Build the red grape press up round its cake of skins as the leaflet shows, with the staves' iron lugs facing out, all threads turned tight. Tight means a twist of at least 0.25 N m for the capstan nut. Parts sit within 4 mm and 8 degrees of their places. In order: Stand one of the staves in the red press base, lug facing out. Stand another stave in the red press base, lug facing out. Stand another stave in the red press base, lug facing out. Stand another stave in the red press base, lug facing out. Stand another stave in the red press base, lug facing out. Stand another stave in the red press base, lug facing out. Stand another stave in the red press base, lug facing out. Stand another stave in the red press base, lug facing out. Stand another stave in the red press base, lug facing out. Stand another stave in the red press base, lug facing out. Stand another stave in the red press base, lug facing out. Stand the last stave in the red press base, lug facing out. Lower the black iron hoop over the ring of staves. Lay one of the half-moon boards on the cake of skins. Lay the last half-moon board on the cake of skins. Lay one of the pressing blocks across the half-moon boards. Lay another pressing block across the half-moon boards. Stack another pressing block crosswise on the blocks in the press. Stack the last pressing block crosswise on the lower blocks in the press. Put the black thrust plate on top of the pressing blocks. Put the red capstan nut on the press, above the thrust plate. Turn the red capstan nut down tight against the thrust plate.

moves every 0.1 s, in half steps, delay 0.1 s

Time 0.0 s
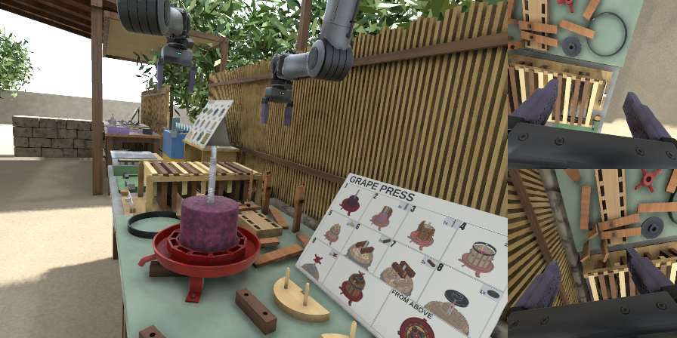C510 R524503536500600500411500455094e548458449 L434482510500600500411500455094e439446422

hold
L499500502
L501496511505506505500
L503488526510514511500
L508482541516520517500
L514476556523530523500
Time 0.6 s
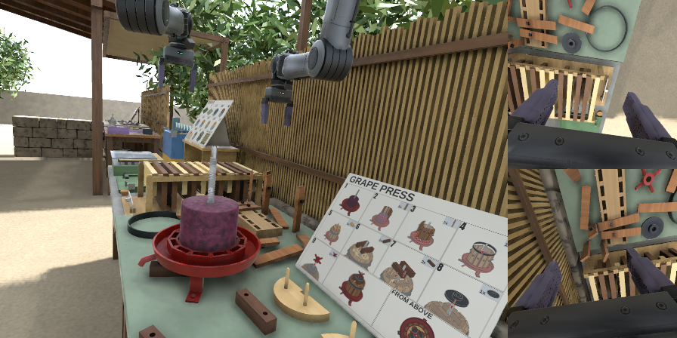C510 R525503536500600500411500455094e548458449 L434480513496600504409498459094e438445423

L526472565528540526500
L540468573530548529500
L557470573531556531500
L572476565531564531500e464480517
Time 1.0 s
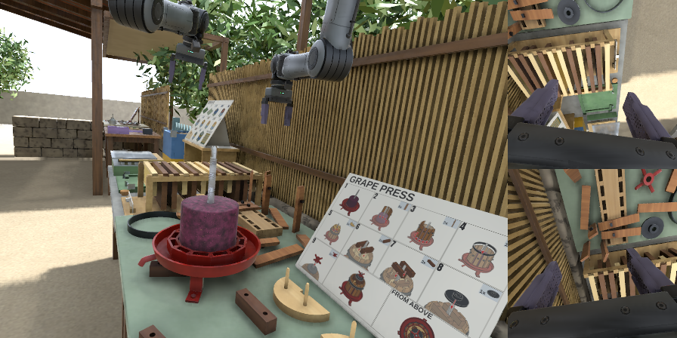C510 R524503536500600500411500455094e548458449 L440474527481595527402484486094e433443426

L584492549527574530500e458478518
L594514529519582530500e454476517
L595542501509588529500e453474514
L582568470499588527500e451472512
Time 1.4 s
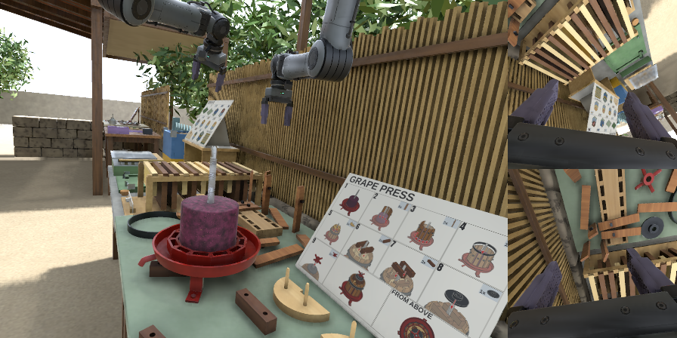C510 R524503536500600500411500455094e548458449 L458473539483581555415460533094e424438431

L562592440489586526500e450470509
L534608412477582525500e452470508
L501616388467574522500e453470506
L471614376461564521500e455470505
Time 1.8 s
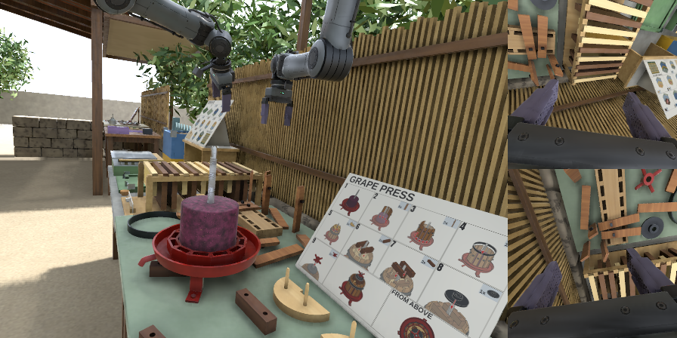C510 R525503536500600500411500455094e548458449 L472492526503584554462451578094e414431433

L446602370457554520500e458470503
L430584374456544517500e464472503
L423566384459534514500e469476500
L427548400464524511500e475480500
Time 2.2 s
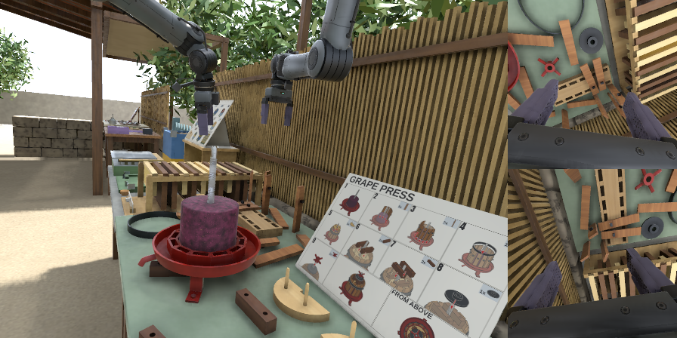C510 R524503536500600500411500455094e548458449 L462514499506597524505476597094e404425434

L439532419471516509500e483484502
L456518447480510507500e489488501
L477508471488506505500
hold
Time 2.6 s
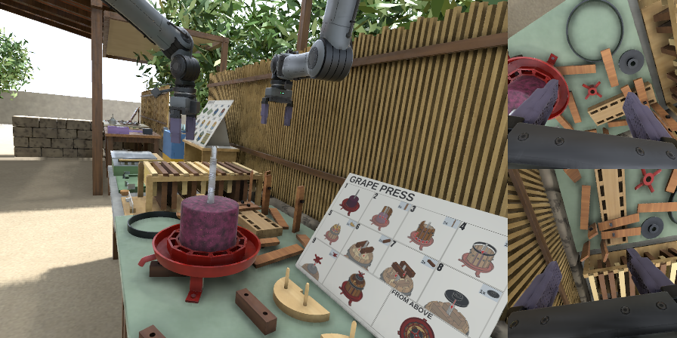C510 R524503536500600500411500455094e548458449 L448522481501600502520498598094e400421433

hold
hold
hold
hold
R495498505502498501500
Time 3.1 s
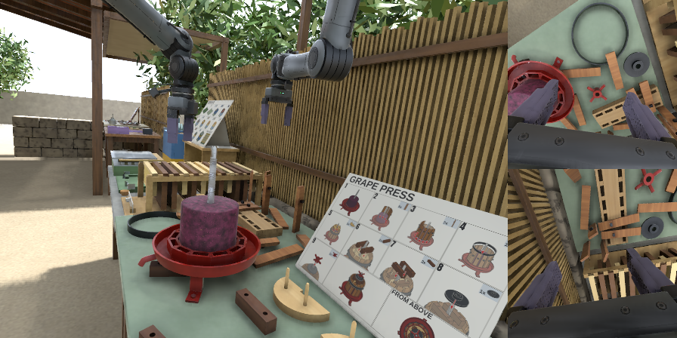C510 R524503536500600500411500455094e548458449 L447522480500600500521500598094e400421433

R483492516506492500500 L500500500
R467484530513486499500
R451476543517480498500
R435468551523474500500
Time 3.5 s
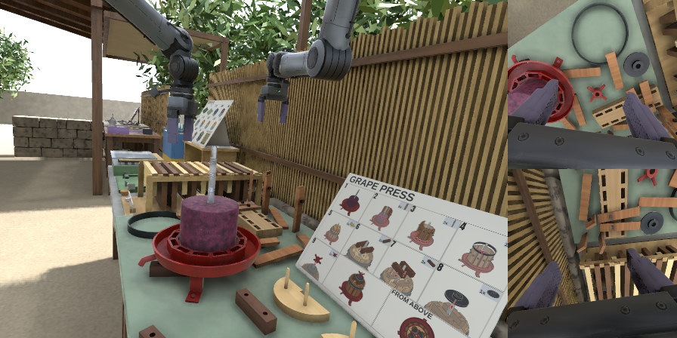C510 R519501541500600507415504448094e547457451 L447522480500600500521500598094e400421433

R418458559529468501500
R401452560531460500500
R384442562535454499500
R371434557539450500500
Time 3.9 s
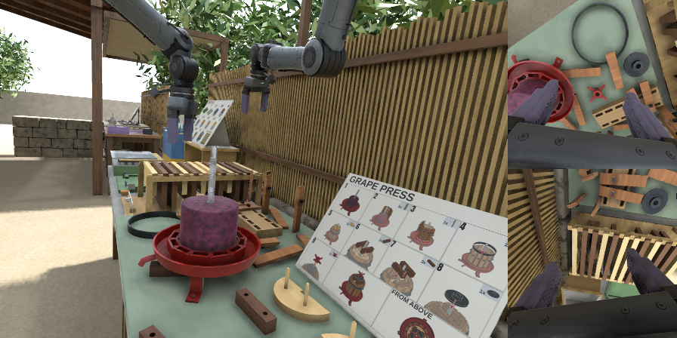C510 R499491554496596528432518429094e546455459 L447522480500600500521500598094e400421433

R360432543539444500500e493476558
R352434527539440500500e496470563
R350438512539436500500e494466561
R351446491536432497500e494462561
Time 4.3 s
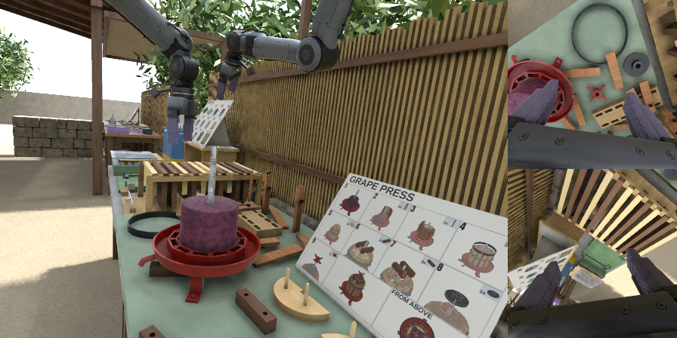C510 R468476562479584550467542416094e544449473 L447522480500600500521500598094e400421433

R365462472533430494500e496458561
R381480456529428491500e500454560
R405502445522428487500e503450559
R433524441515430483500e503446557
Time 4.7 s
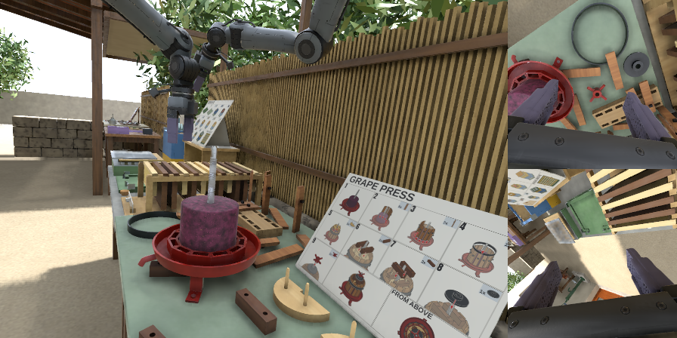C510 R442470557458574553509561421094e543439486 L447522480500600500521500598094e400421433

R464542441510434478500e506442555
R494554445505438474500e504440553
R517558453500442471500e500438548
R538554465497446466500e494434544
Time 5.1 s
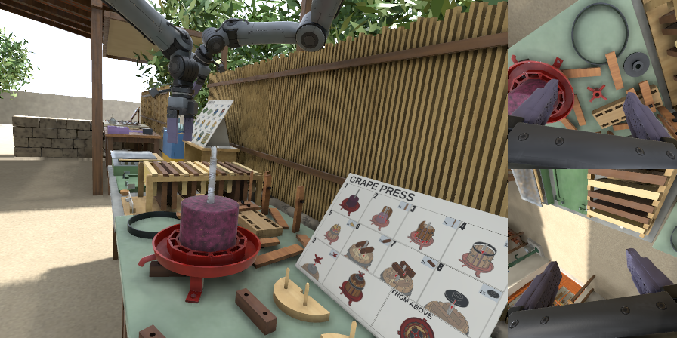C510 R434479543448579533559561446094e544427499 L447522480500600500521500598094e400421433

R555548480497454466500e491434541
R572540494495460465500e492434537
R587532507491468464500e494436531
R595520517491476464500e493440525
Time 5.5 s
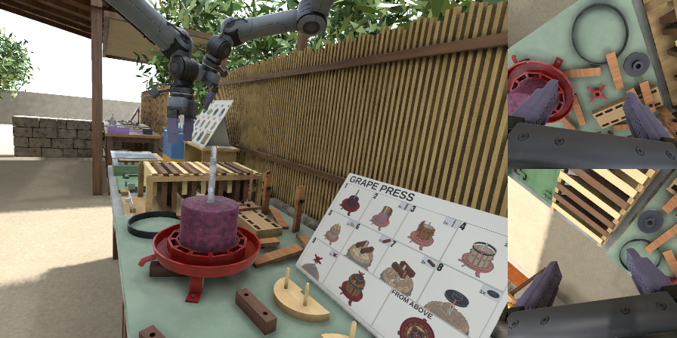C510 R447489539463592515587540470094e543413508 L447522480500600500521500598094e400421433

R598510522492482467500e496444522
R597502526492488469500e497448518
R590496526491492473500e496458514
R581490524492496477500e501460511
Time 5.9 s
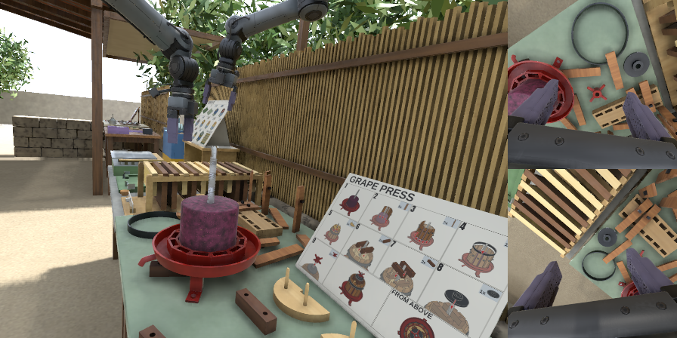C510 R469491545485599505597516479094e542400513 L447522480500600500521500598094e400421433

R569488521494498482500e501466511
R554488516496500484500e498474506
R539492510497500489500e499480504
R523494508498500493500
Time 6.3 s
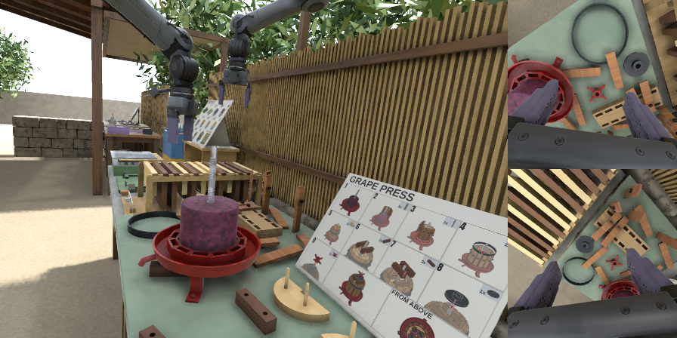C510 R483489549498600501598502480094e543393515 L447522480500600500521500598094e400421433

hold
R500498500
hold
R500500500
hold
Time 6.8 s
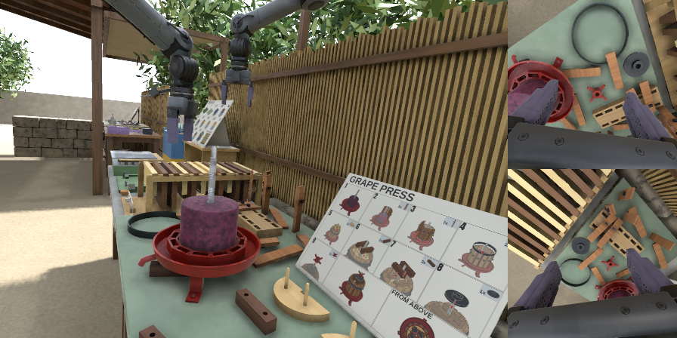C510 R485488549500600500598500480094e543391515 L447522480500600500521500598094e400421433

B500499503
B499497509
B499495517
B498493525
B498490533
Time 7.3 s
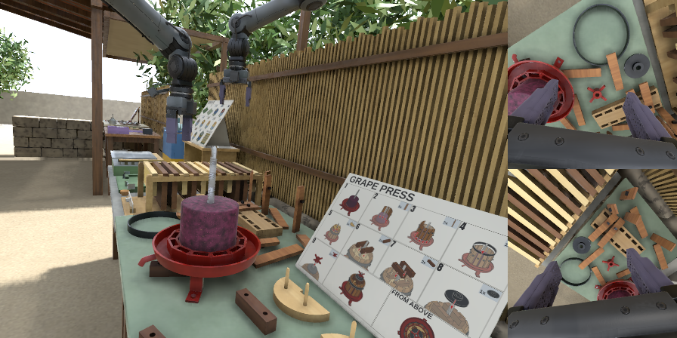C510 R482488549500600500599500483094e541391516 L446522479500600500518500598094e400421431

B498488541
B497486548
B496484554
B496482560
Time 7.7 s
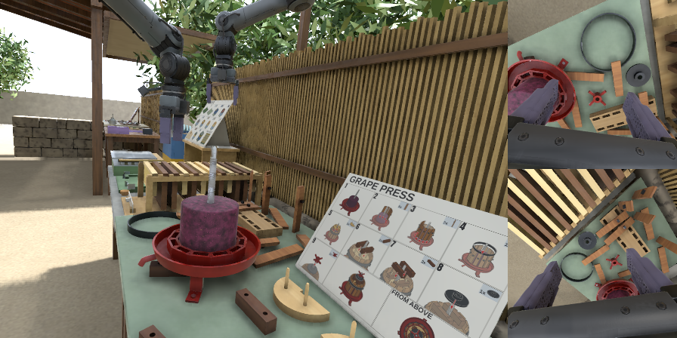C510 R468488547500600500600500495094e531391522 L441522473500600500506500600094e401421420

B497480565
B497479570
B496478574
B496477576
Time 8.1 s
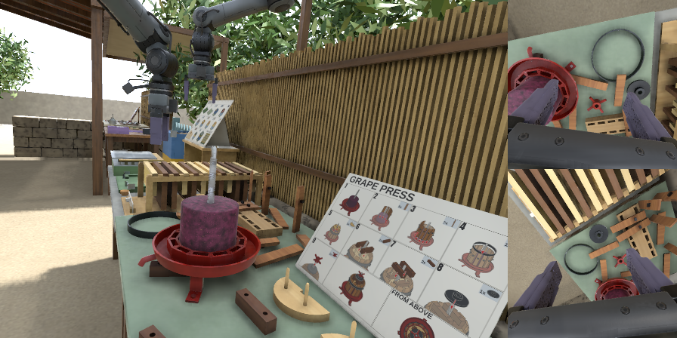C510 R447488540500600500599500515094e513391528 L435522462500600500486500599094e407421402

B496477578
B496476580
B496476581
B496476581
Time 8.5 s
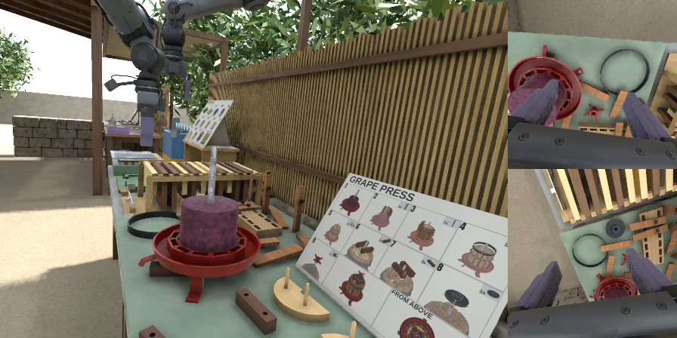C510 R426488529500600500594500535094e491391530 L432522450500600500466500594094e418421383

B496477579
B496477577
B496478574
B496479571
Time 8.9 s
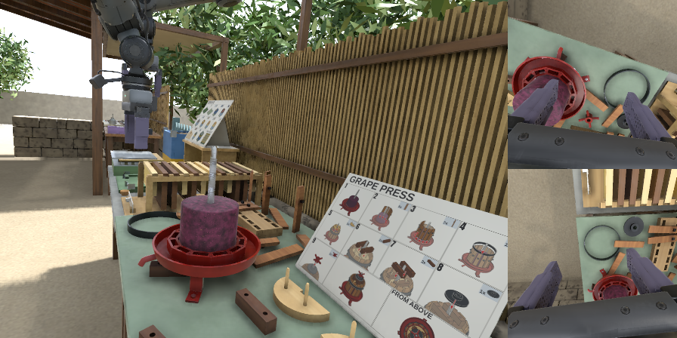C510 R403488507500600500580500560094e468391527 L430522432500600500441500581094e433421366

B496480566
B496481562
B497483556
B497486549
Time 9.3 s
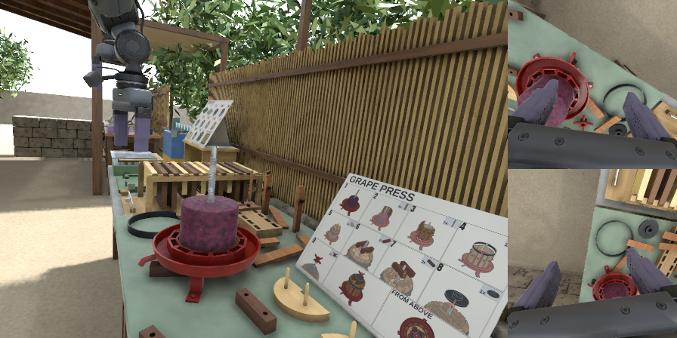C510 R391488487500600500566500575094e450391520 L433522420500600500425500567094e450421355

B498488543
B498489536
B498491528
B498494520
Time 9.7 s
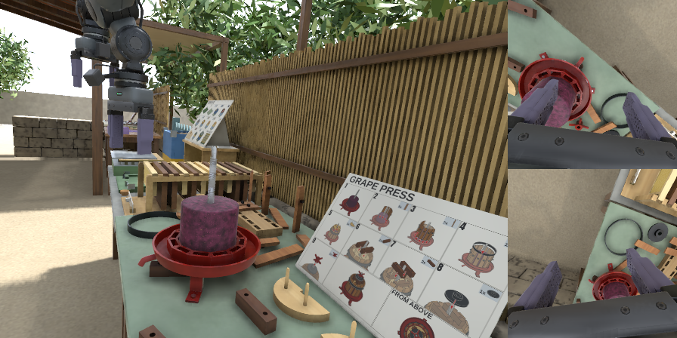C510 R385488472500600500555500584094e439391514 L436522412500600500417500556094e461421350

B499497512
hold
hold
hold
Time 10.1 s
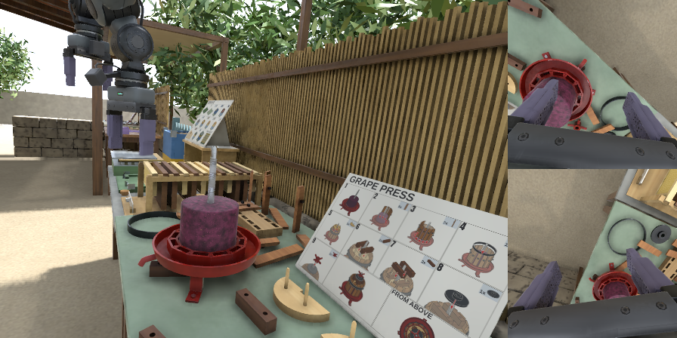C510 R384488468500600500551500586094e436391511 L437522410500600500415500552094e465421349

hold
R519506511500506500460
R542516523500512500460
R567526537500518500460
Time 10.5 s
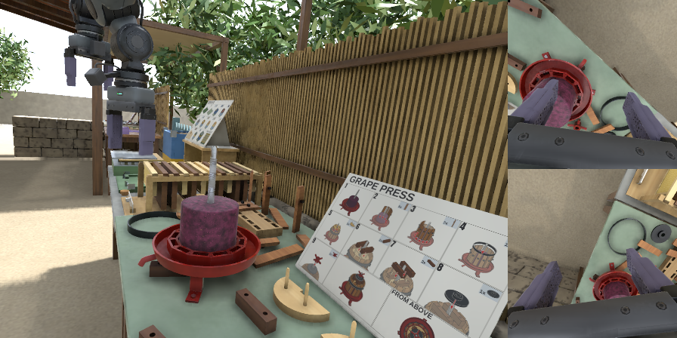C510 R385489469500600500553500585094e436392513 L437522409500600500415500552094e465421349

R584532544500522500500
R592534549500526500460
R592534549500530500500
R592534547500530498500
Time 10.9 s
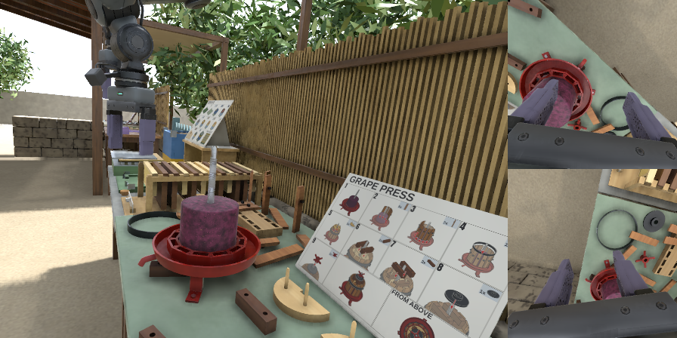C510 R403495478499600500566500575051e444396531 L437522410500600500415500552094e465421349

R592534547500530498500
R592534549498532500500e551508562
R592534549498534500500
R590534549500534500500
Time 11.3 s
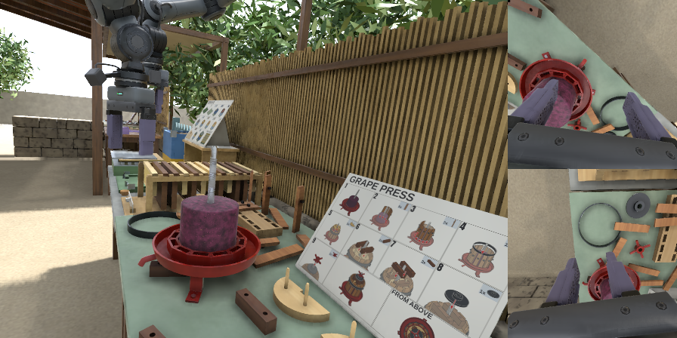C510 R423503489500600500582500557040e455399546 L437522410500600500415500552094e465421349

R590534547500534498500
R592534547500536498500
R592534549500536500500
R592534549500536500500
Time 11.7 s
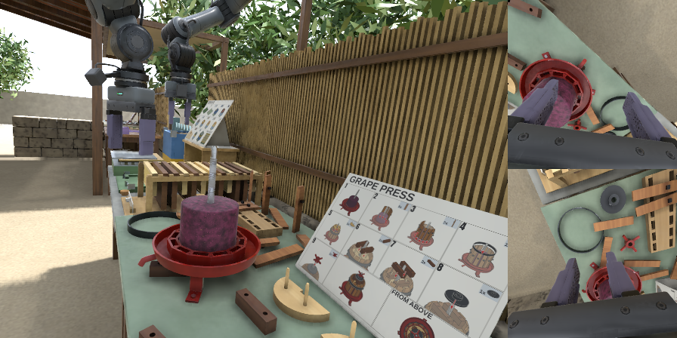C510 R444510500500600500595500532040e468401557 L437522410500600500415500552094e465421349

R590534549500536500500
R590534549500536500500
R592534549500536500500e552484530
R592534547500536500500e548486524
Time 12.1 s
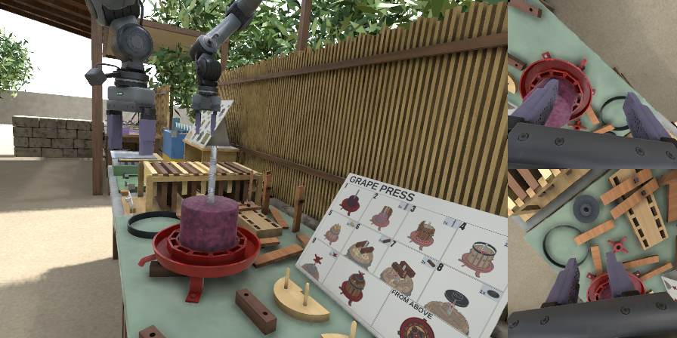C510 R464518511500600500600500505040e482400566 L437522410500600500415500552094e465421349

R590534547498534500500e548486522
R590534549498534500500e544488519
R590532549500534500500e535492513
R590532547500532500500
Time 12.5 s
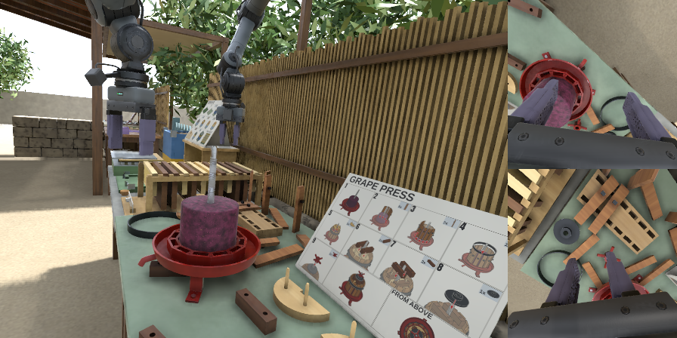C510 R484526521500600500597500477040e492397571 L437522410500600500415500552094e465421349

R590534547500530500500
R592534549500530500500
R592532547500530500500
R590532547500528502500
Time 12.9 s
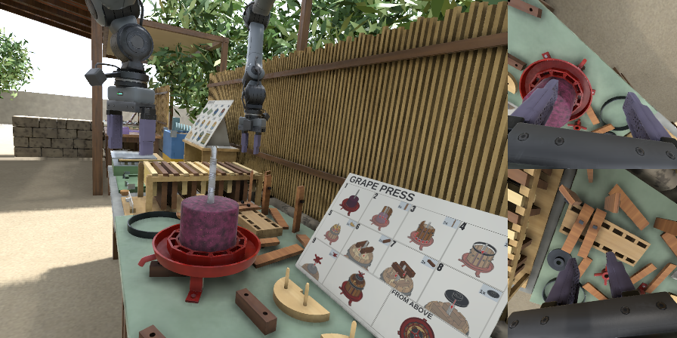C510 R505533532501600500589500454040e498397572 L437522410500600500415500552094e465421349

R586532545500524502500
R569526535500518500500
R542516523500512500500
R519508511
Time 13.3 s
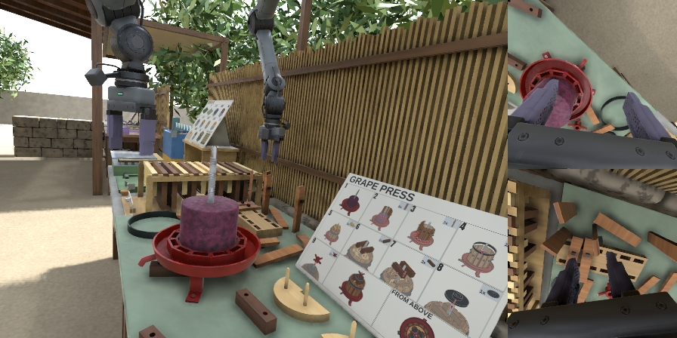C510 R523540542500600500579500439040e502402571 L437522410500600500415500552094e465421349

hold
hold
hold
R493508492
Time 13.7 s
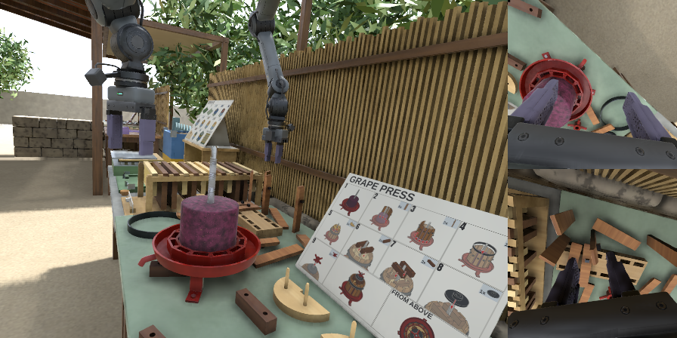C510 R526541543500600500578500437040e503404571 L437522410500600500415500552094e465421349

R487518485
R484534481e485534483
R489550485
R493558490
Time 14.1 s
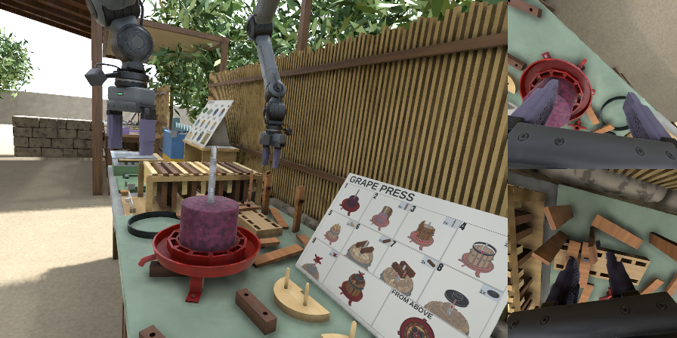C510 R523547540500600500578500437040e501408569 L437522410500600500415500552094e465421349

R500556498
R500544500
R500528500
R500512502
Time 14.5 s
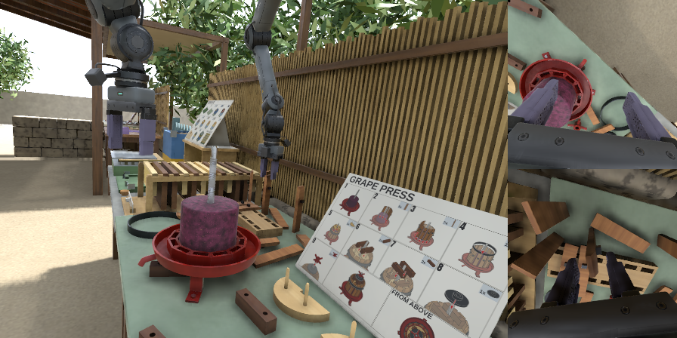C510 R523558539500600500578500437040e500418564 L437522410500600500415500552094e465421349

hold
R500500500
hold
R500500500500502500460
hold
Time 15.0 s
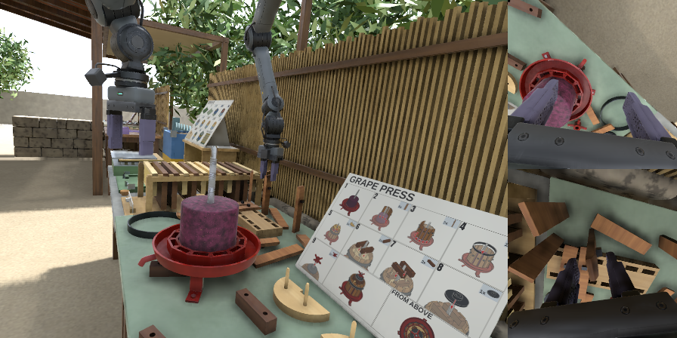C510 R523559540500600500578500437040e500419563 L437522410500600500415500552094e465421349

hold
hold
hold
hold
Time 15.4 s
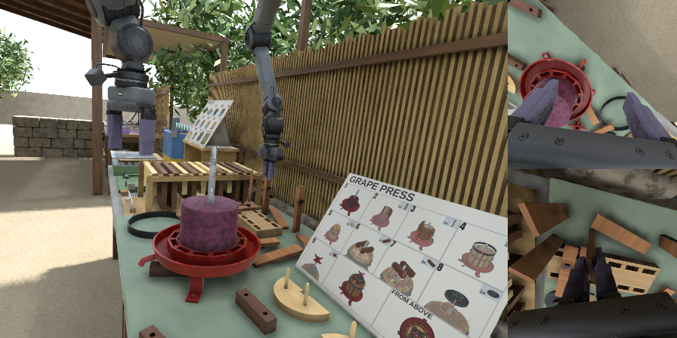C510 R523559540500600500577500436011e500419563 L437522410500600500415500552094e465421349

R500496500
R500478500
R498456498500496500500
R491438485500480500500
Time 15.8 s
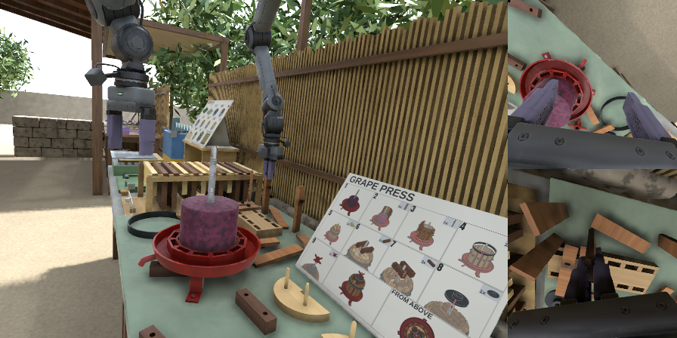C510 R523557539500600500577500436011e500418564 L437522410500600500415500552094e465421349

R481432463498462500500
R469448436498450500500e479472508
R460468419500442500500
R453480407500436500500
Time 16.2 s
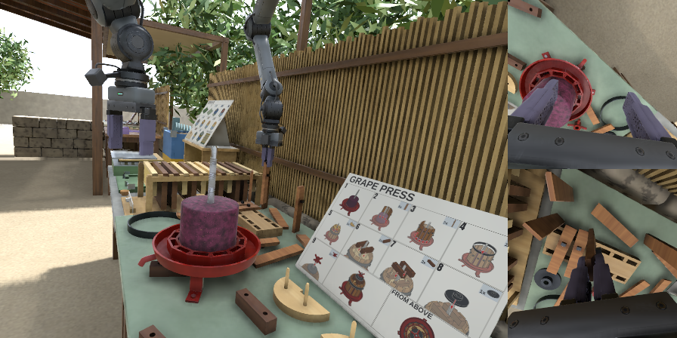C510 R519543532500600500591500458011e498408568 L437522410500600500415500552094e465421349

R453484409500432500500
R453484409500430500500
R453486409500428500500e449530464
R453486409500426500500e440530456
